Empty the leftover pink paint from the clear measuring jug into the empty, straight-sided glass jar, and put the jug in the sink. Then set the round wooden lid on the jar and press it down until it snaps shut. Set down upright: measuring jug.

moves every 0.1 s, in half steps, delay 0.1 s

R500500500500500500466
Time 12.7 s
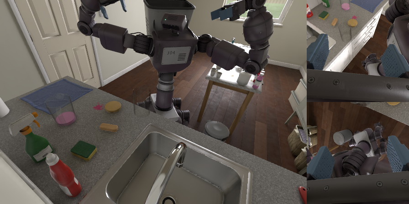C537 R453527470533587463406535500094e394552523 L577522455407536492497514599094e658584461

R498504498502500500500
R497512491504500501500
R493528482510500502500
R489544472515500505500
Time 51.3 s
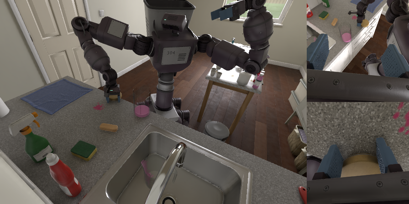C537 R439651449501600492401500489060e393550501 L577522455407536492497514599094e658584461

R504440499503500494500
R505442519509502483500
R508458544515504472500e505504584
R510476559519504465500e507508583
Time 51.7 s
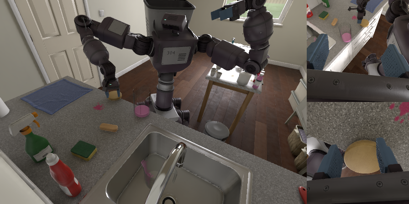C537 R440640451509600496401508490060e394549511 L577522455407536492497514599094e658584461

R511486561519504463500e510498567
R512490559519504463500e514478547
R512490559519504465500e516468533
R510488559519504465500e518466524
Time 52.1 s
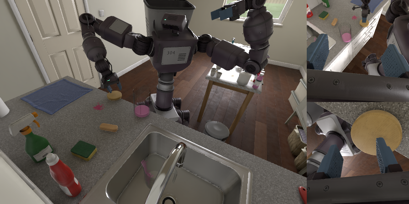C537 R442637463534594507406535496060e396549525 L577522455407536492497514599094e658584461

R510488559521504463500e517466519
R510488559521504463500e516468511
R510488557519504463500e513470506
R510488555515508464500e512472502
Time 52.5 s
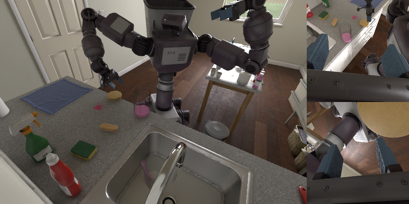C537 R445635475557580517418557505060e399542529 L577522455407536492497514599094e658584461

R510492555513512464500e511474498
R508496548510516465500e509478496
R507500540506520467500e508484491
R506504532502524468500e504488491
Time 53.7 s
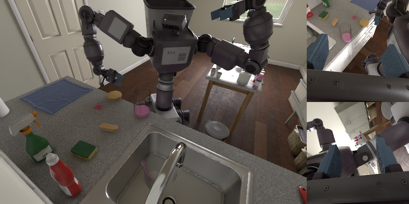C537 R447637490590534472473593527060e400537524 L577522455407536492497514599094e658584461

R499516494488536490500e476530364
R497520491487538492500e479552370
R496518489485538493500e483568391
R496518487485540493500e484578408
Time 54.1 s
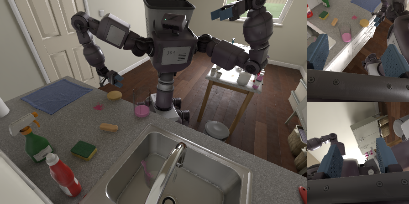C537 R447640489581526448485596524060e396543501 L577522455407536492497514599094e658584461

R494518487487540496500e488584423
R492520486487538496500e491590439
R492518488487538496500e493590458
R494520489487540496500e492588474
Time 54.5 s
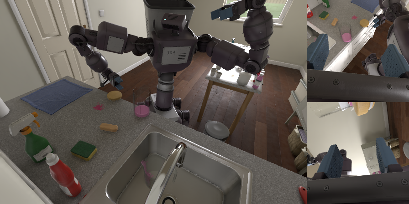C537 R445644487565517426493598516060e393559485 L577522455407536492497514599094e658584461

R495518485486540498500e494582489
R493520484486538498500e493576503
R490520486486538498500e494570509
R492518486488534498500e496560513
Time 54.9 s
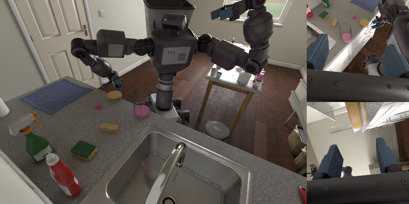C537 R444648484542507410498600507060e392576482 L577522456407536492497514599094e658584461

R494514487490530498500e496548520
R495512493492522499500e497536516
R494508497496514499500e498520512
R497504495498508500500e499510506
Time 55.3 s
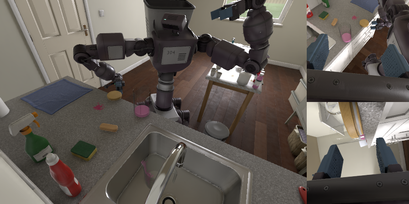C537 R443651482526501403500600501060e391586485 L577522456407536492497515599094e658584461

hold
hold
hold
R499500492
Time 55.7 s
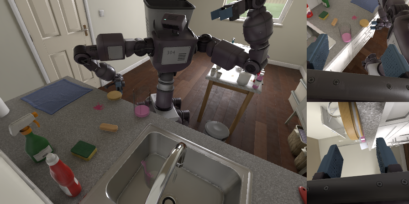C537 R442651482522500402500600500060e391588486 L577522455407536492497514599094e658584461

R501500484e497488504
R500498476e497482506
R499498473e498480502
R497498469
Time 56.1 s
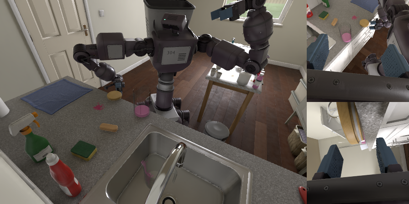C537 R442651478522500403500600500060e390586486 L577522455407536492497514599094e658584461

R497498469
R499498473
R500498480
R500500490
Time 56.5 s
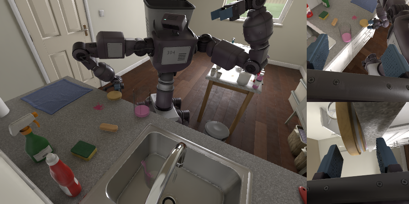C537 R442651472522500403500600500060e390582485 L577522455407536492497514599094e658584461

hold
hold
R500500500
R500500500500500500460
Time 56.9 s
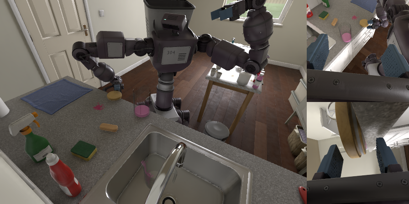C537 R442651471522500403500600500060e391582485 L577522455407536492497514599094e658584461

R500500500500500500460
R500500500500500500460
hold
R500500500500500500460
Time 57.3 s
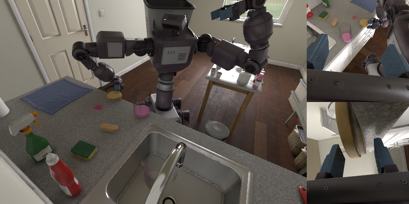C537 R442651471522500403500600500046e391582485 L577522455407536492497514599094e658584461

R500500500500500500461
hold
hold
R500500500
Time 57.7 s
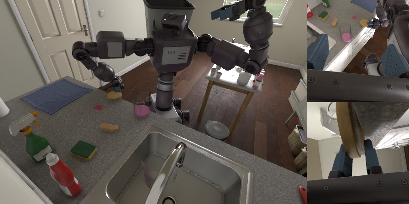C537 R442651471522500402500600500024e391582485 L577522455407536492497514599094e658584461

R500494500
R500486500
R500482500
R500482500
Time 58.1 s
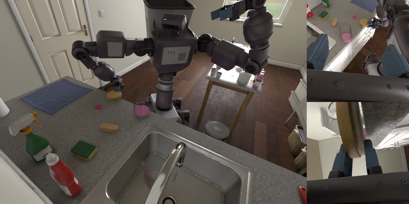C537 R442649471522500402500600500024e390580485 L577522455407536492497514599094e658584461

hold
R500496500
hold
hold
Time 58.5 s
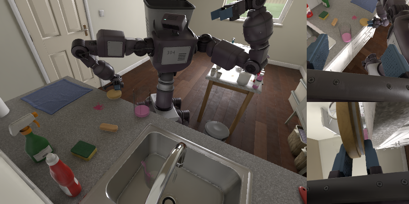C537 R442647471522500402500600500024e390578485 L577522455407536492497514599094e658584461

R499492496
R496482491
R491468482500498500500
R490458476500494500500
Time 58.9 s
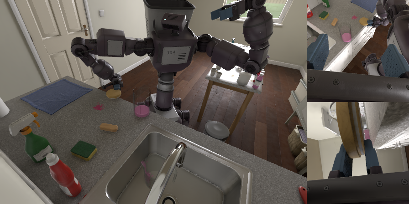C537 R441645470522500403500600500024e391576485 L577522455407536492497514599094e658584461

R494450468500488500500
R499448463498480500500
R504446458498472502500
R506446454500466502500
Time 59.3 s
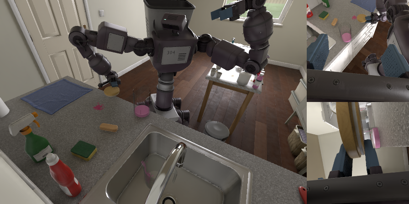C537 R440635463532500405501600500024e392560486 L577522455407536492497514599094e658584461

R509446453500462500500
R509446453500462500500
R510448453500462500500
R512450455500462502500
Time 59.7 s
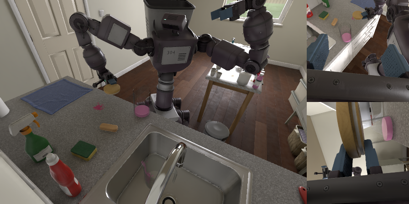C537 R442624453556500417500600500024e398541489 L577522455407536492497514599094e658584461

R518452456498462500500
R524456460498462500500
R529460463500462500500
R535462466500462502500
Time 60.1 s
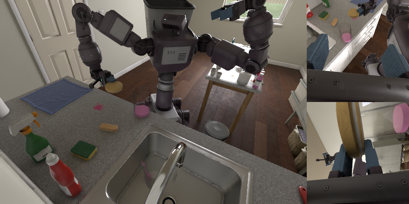C537 R446614445576500435500600500024e403531492 L577522455407536492497514599094e658584461

R542466469500462500500
R548470470498462500500
R552476471498462500500
R556478473498462500500
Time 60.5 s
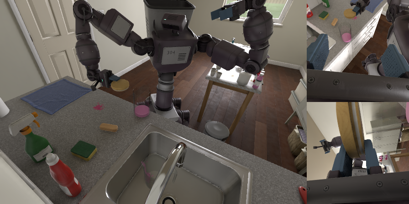C537 R455608438591500458500600500024e404529493 L577522455407536492497514599094e658584461

R561480476500462500500
R562484481500464500500
R556488484500468500500
R547492486500474500500
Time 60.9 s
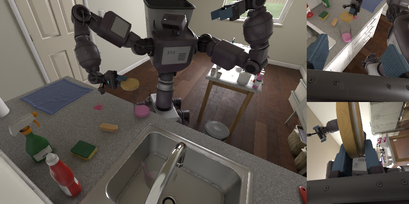C537 R467604433599500483500600500024e401534489 L577522455407536492497514599094e658584461

R534494492500482500500
R521496496498490500500
R511498498
R504500499500498500500
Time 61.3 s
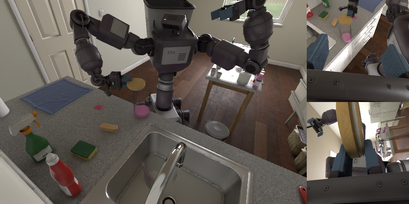C537 R474603431600500495500600500024e399540486 L577522455407536492497514599094e658584461

R500500500
hold
hold
R500506500
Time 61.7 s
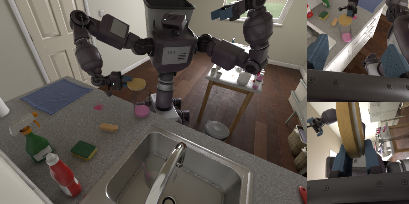C537 R474603431600500496500600500024e399540485 L577522455407536492497514599094e658584461

R500514498
R499522496
R499526496
R500524498
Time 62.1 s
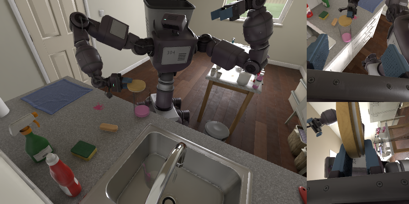C537 R474606431600500496500600500024e399543484 L577522455407536492497514599094e658584461

R500518498
R500514498
R500512500
hold
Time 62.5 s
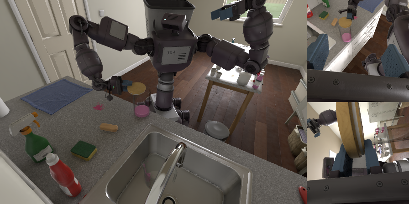C537 R474610430600500496500600500024e398546483 L577522455407536492497514599094e658584461

hold
R500506500502500502520
hold
hold
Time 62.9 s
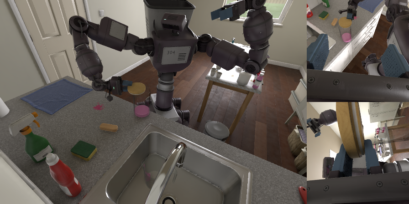C537 R474610430600499496501600500024e397547482 L577522455407536492497514599094e658584461

hold
hold
hold
R500498502500500500500
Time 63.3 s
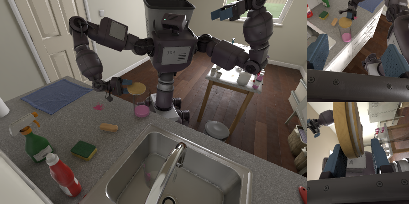C537 R474611430600500495500600500044e397547482 L577522455407536492497514599094e658584461

hold
R494500499
R486500499
R471500501500500502500
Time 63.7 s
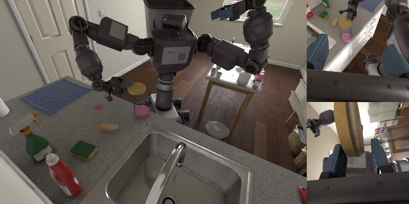C537 R473611430600500495500600500044e397547482 L577522455407536492497514599094e658584461

R459500501499500506500
R460498497499500516500
R472496495501500527500
R487496494502500535500
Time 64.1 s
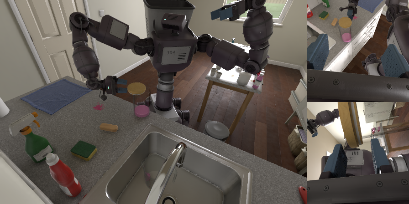C537 R466610430600507495493600500044e399543484 L577522455407536492497514599094e658584461

R495496493501500539500
R497496491501500539500
R497496491501500539500
R496496491501500541500
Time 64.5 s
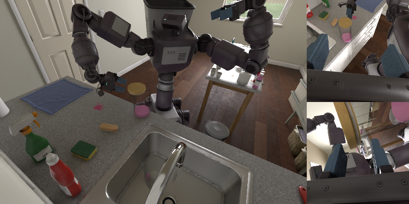C537 R465609429594533496467594501044e402533488 L577522455407536492497514599094e658584461

R496494491501500541500
R496494491501500541500
R496494491503500539500
R496494491501502539500
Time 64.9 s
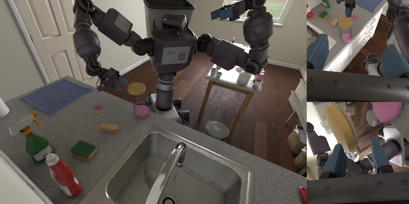C537 R464608427581559496441581502044e408524490 L577522455407536492497514599094e658584461

R496494491501500539500
R495494493501500537500e539462499
R495494493503500531500e526474501
R497494495500500522500e516484503
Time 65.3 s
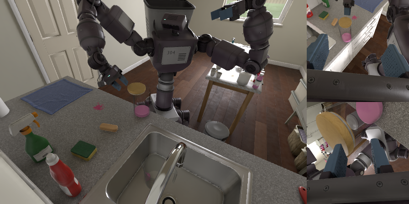C537 R463607426562578497422563504044e416515490 L577522455407536492497514599094e658584461

R496496497499500516500e510490502
R498498500
hold
hold
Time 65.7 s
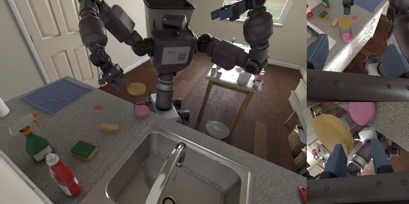C537 R463606425555584497416555504044e418513490 L577522455407536492497514599094e658584461

R500500500500500500500
hold
R500500500500500500460
R500500500500500500460
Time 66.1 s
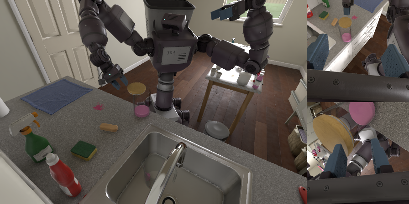C537 R463606425555584497416555504044e418513490 L577522455407536492497514599094e658584461

R500500500500500500460
R500500500500500500460
R500500500500500500473
hold
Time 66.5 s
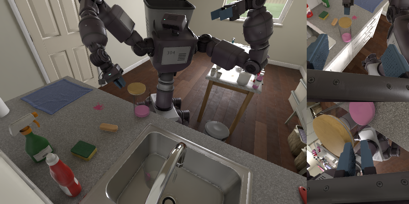C537 R462606425555584497416555504006e418513490 L577522455407536492497514599094e658584461

hold
hold
R506500501
R514502501e492508499
